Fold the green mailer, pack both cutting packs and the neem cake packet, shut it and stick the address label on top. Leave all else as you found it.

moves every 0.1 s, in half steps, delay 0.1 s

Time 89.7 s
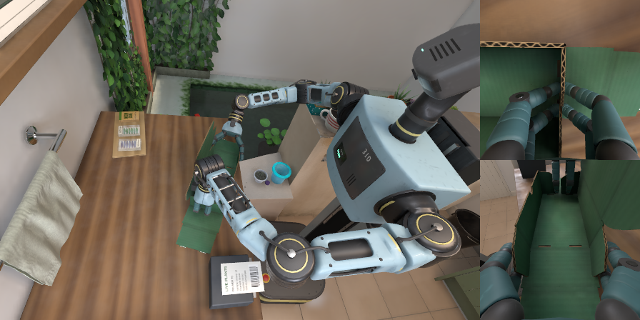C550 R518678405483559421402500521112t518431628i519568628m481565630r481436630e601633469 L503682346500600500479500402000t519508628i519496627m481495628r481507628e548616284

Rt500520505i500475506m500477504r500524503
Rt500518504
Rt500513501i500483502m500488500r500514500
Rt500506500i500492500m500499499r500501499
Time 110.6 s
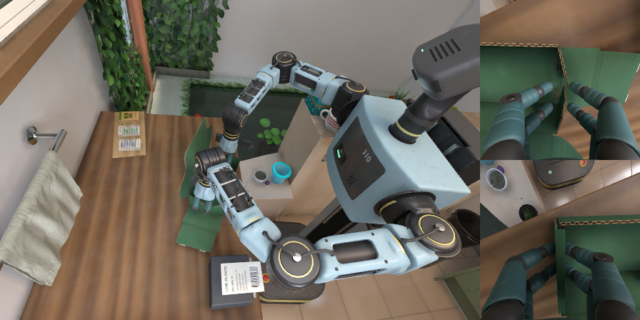C550 R518678396498600493476493403002t519489628i519508627m481508627r481489628e564605459 L503670345500600501479501402025t519522630i519481630m481480630r481520630e547611281

R501502518500498500500 L500470418564500489500t500494499i500511497m500511498r500489497e552522371
R499502534499496499500i500469478m500468477r500538468 L493482399574500488500t500497500i500502500m500502500r500498500
R500502538487496501500 L488486391578500487500t500491497i500514495m500513496r500487496
R502502534474496505500 L481486389580500485500t500499501i500498502m500498502r500501502
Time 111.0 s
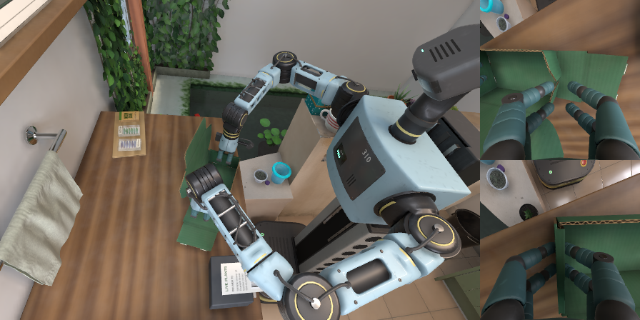C550 R518678397498600493477493403002t519489628i519508627m481508627r481489628e565605460 L503663335505595529480530407016t519518630i519485630m481485630r481515629e553612264

R505502526466498507500 L478488389580500485500t500494498i500509497m500509497r500491497
R506502521460500507500 L478490389578500484500t500504502i500495502m500495502r500505502
R505504520459500509500 L481496389573500484500t500502501m500497501r500504501
R505504520459500509500 L488500396566500485500i500494502r500505502
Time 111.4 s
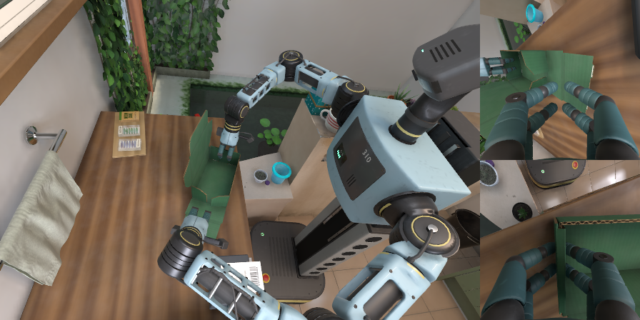C550 R518678401495597478479477405002t519489628i519508627m481508627r481489628e573606467 L500661319513574566484567428007t519513629i519490629m481489629r481511629e563619252

R504504516464500509500 L494500426546500490500
R504504513473500506500 L500502459r500501501
hold
Rt499523486r500538467 L503500497
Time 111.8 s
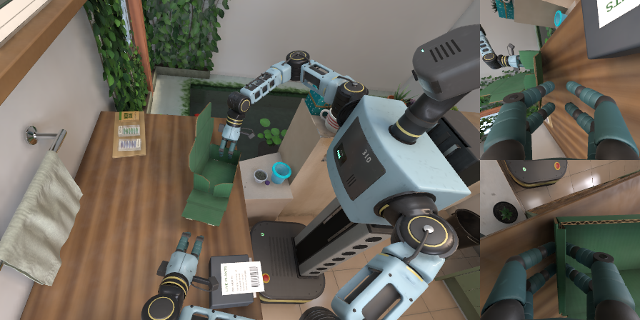C550 R519678403491591459481458411002t519489628i519508627m481508628r481489628e581607472 L498660306517551584489586450016t519516631i519484631m481485630r481516631e564623253

hold
R501500501497500500500
hold
hold
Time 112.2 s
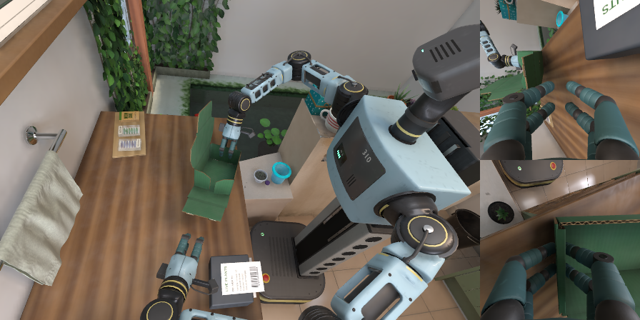C550 R519678403491589456481455413002t518489628i519508627m481508628r481490628e582607473 L498660305518550585489587451016t519516631i519484631m481485631r481516631e564623253

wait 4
L501500501
Rt501523486i500469479r500538466
hold
hold
L512492524
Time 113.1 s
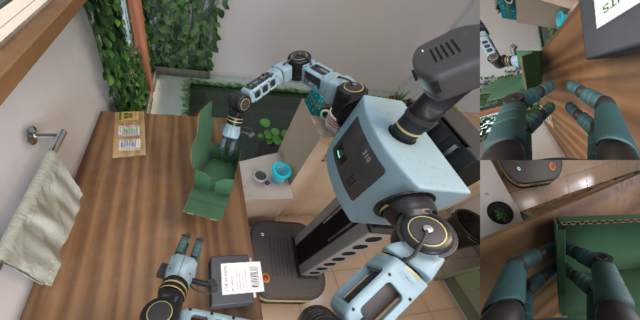C550 R519678404491589456481455413002t519489628i519508627m481508628r481490628e583607473 L497660305518550585490587451016t519516631i519484631m481485631r481516631e564623254

L521488549e510500488
L526494569
R503500500503502500500e490492495 L525504576m500499500
R501500499510502499500e485492492 L519514567
